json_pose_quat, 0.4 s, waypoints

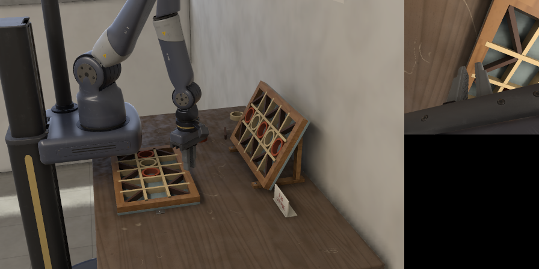R 300 -158 65, 0 -1 -100, -79 -61 0, 14. Base. Camera 55 -1468 755, 20 89 -41, 97 -22 -2
{"arm": {"position": [0.300, -0.158, 0.065], "rotation": [0.002, 0.897, -0.443, 0.001], "gripper": 0.014}, "base": [0.000, 0.000, 0.000]}

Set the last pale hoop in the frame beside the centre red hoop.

{"arm": {"position": [0.387, -0.019, 0.069], "rotation": [0.000, 0.850, -0.527, 0.001]}}
